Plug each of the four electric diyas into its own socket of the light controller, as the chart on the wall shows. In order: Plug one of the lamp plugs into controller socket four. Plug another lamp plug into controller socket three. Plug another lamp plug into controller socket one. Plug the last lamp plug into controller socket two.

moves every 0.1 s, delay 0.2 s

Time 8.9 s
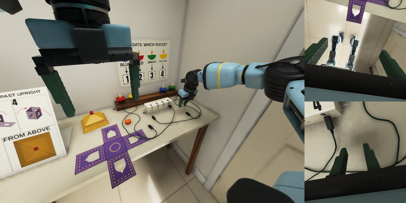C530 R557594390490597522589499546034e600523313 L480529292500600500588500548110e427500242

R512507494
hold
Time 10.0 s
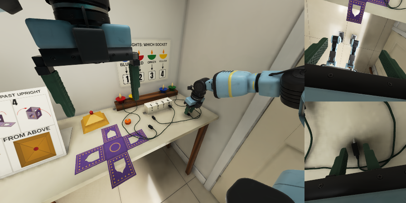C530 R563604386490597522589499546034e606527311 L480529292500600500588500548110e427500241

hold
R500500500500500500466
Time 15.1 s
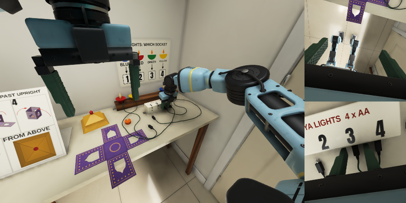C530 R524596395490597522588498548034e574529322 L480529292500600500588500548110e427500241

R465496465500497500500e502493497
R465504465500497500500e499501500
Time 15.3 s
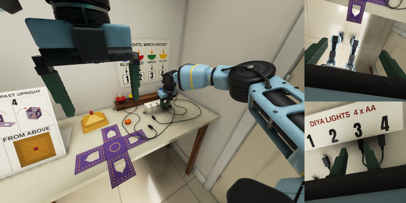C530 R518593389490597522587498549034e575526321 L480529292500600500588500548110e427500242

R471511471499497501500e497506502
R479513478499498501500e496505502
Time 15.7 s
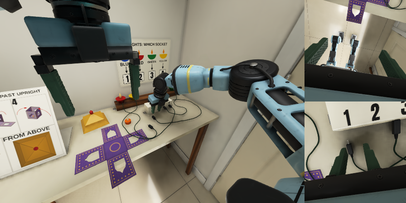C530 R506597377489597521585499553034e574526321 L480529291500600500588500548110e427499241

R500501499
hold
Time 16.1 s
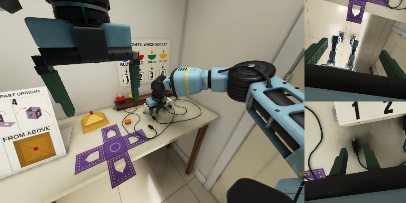C530 R505598375488597521585499553034e573527321 L480529291500600500588500548110e427500241

R499518500
R500518500
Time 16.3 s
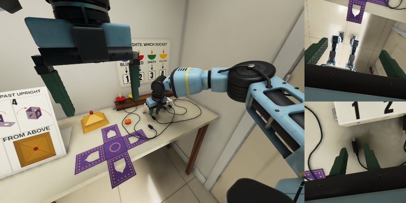C530 R505601375488597521585499553034e573527322 L480529292500600500588500548110e427500242

R500513501
R500507500
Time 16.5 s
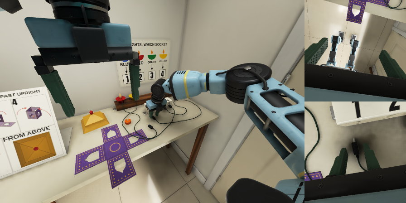C530 R505603375489597521585499553034e573529322 L480529291500600500588500548110e427500241

hold
hold
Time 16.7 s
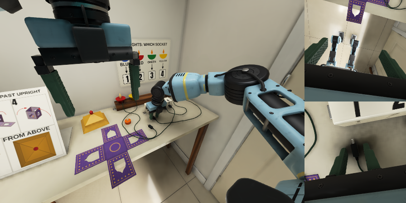C530 R505605376489597521585499553034e572530322 L480529291500600500588500548110e427500241

R500499500501500500466
hold
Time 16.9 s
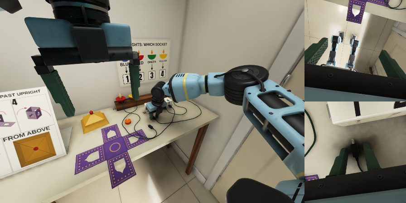C530 R505605376488597521585499553034e572530322 L480529292500600500588500548110e427500241

hold
hold
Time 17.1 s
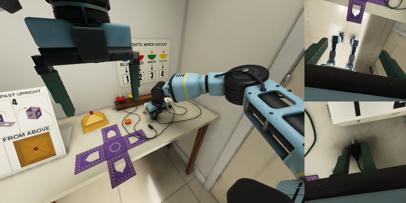C530 R505605376488597522585498553013e573530322 L480529292500600500588500548110e427500241

hold
hold
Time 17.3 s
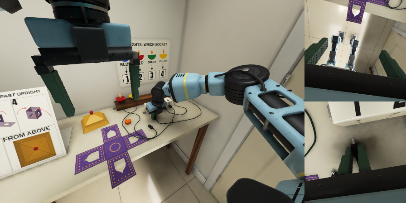C530 R505605376488597522585498553012e573530322 L480529291500600500588500548110e427500241

R501490503500502500500
R502482506500503500500
R502485511500503500500
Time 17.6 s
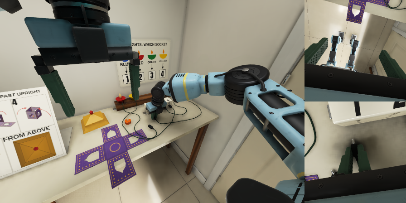C530 R505604376489597522585498552012e573529322 L480529291500600500588500548110e427500241

R503494515500503500500
R502499511
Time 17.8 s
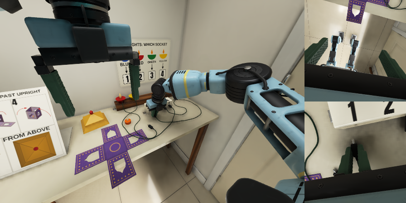C530 R506600379489597522587498549012e572528322 L480529292500600500588500548110e427500242

hold
hold
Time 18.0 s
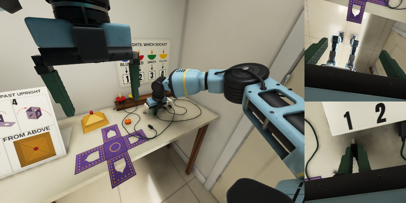C530 R506600381489597522587499549012e571529322 L480529291500600500588500548110e427500241

hold
R498500504
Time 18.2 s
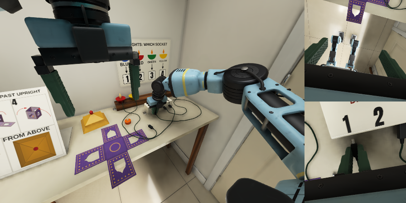C530 R506600381489597522587499549012e571529322 L480529292500600500588500548110e427500242

R496500508e493509503
R495500511e491513504
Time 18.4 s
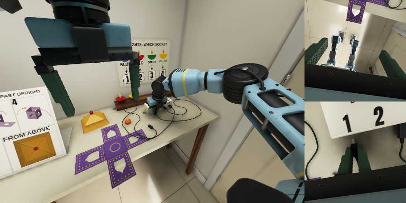C530 R506600381489597522587499549012e570529322 L480529291500600500588500548110e427500242

R494500511e490511503
R494499511e491512503
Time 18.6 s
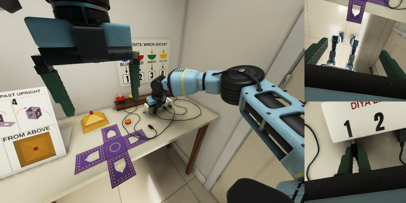C530 R505600384490597521587499549012e569532323 L480529292500600500588500548110e427500242

R494500512e494516503 Le500502500
R495500511e497513502
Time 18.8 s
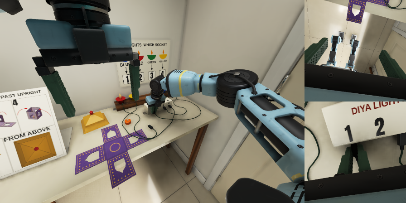C530 R504600385490597520587499549012e566534324 L480529292500600500588500548110e426500242

R497500508e499508502
R499500504e505504501
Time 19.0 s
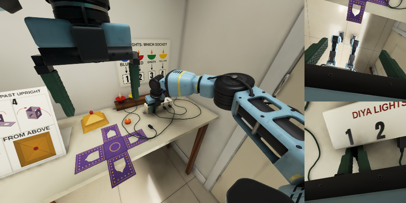C530 R503600386491598520587499549012e566538324 L480529292500600500588500548110e426500242

R501499499e512502500
R501499498
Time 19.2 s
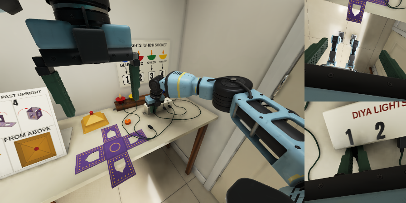C530 R504600385490597521587498549012e567538324 L480529292500600500588500548110e427500242

hold
hold
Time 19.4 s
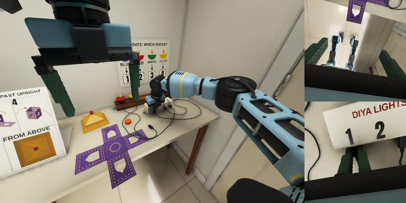C530 R504600384489597522587499549012e570538323 L480529291500600500588500548110e427500241

hold
R500500499500500500522
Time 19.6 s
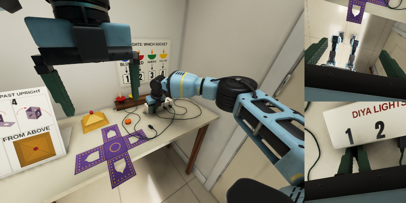C530 R504600385489597522587499549012e570538324 L480529291500600500588500548110e427500241

R500500500
hold
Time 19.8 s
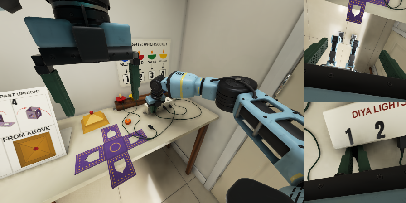C530 R504600385489597522587499549024e569538324 L480529291500600500588500548110e427500241

hold
hold
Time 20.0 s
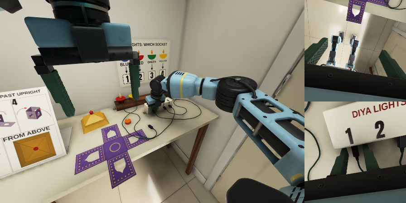C530 R504600385489597522587499549034e569538324 L480529291500600500588500548110e427500242

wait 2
R500492499
R500484495
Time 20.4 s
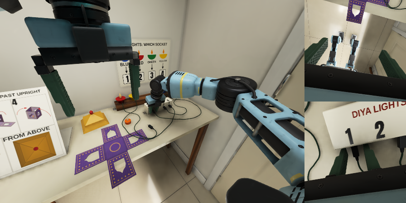C530 R504600385489597522587499549034e569538324 L480529291500600500588500548110e427500242

R499482482
R497485469500499500500
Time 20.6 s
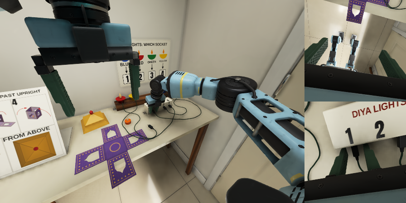C530 R504597384489597522587499549034e570536323 L480529291500600500588500548110e427500241

R496491461
R495498458499499500500
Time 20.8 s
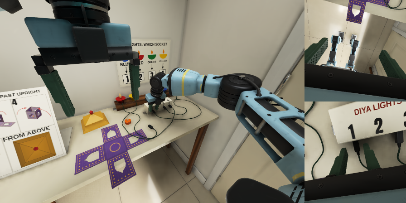C530 R503593378489597522587498549034e574534323 L480529291500600500588500548110e427500242

R495504457499499500500
R495509458499498500500
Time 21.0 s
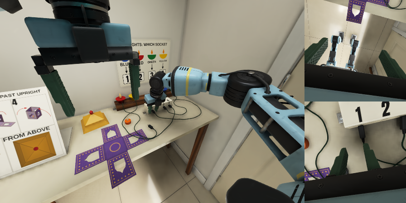C530 R503593371489597522587498549034e577532322 L480529291500600500588500548110e427500242

R497512466e508502499
R497511475e505504500
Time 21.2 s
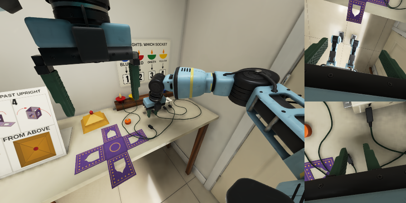C530 R502594362489597522586499550034e580531321 L480529291500600500588500548110e427500242

R498507486e500504501
hold
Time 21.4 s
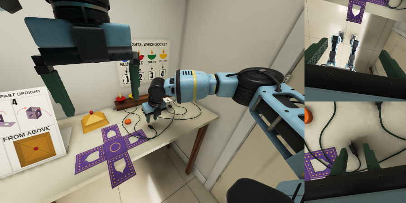C530 R501597354489597522586498551034e581532321 L480529292500600500588500548110e427500242

hold
hold
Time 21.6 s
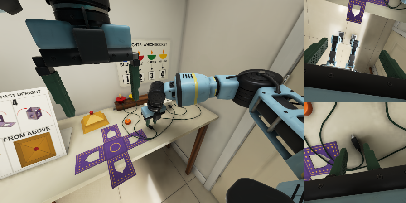C530 R501598353489597521586499551034e581533322 L480529292500600500588500548110e427500242

R499504503500493500500
R499508506500485500500
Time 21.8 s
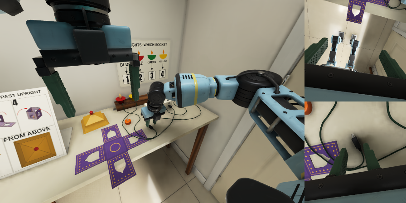C530 R501598353489597521585499552034e581533322 L480529292500600500588500548110e427500242

R499511507500482500500
R499512505500484500500
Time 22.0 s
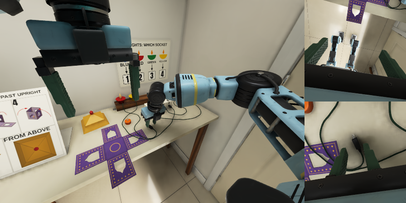C530 R500600354487597520580499560034e581534322 L480529292500600500588500548110e427500242

R499513502500490500500
R500513500
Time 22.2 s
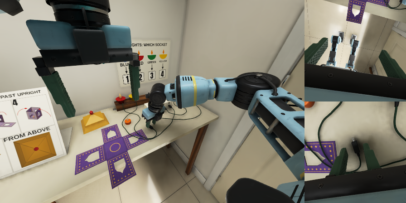C530 R500602355485597518572499569034e581535322 L480529292500600500588500548110e426500242

R500508500
hold
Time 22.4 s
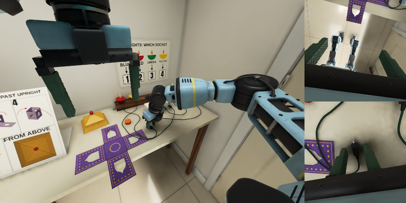C530 R500605355484597517570499572034e581536322 L480529292500600500588500548110e427500242

hold
R500500500500500500466
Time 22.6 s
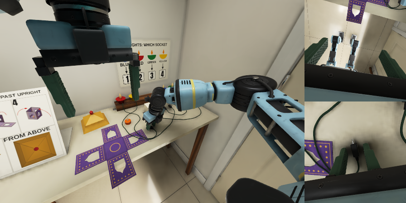C530 R500606355484597517570499572034e581537322 L480529292500600500588500548110e427500242

hold
hold
hold
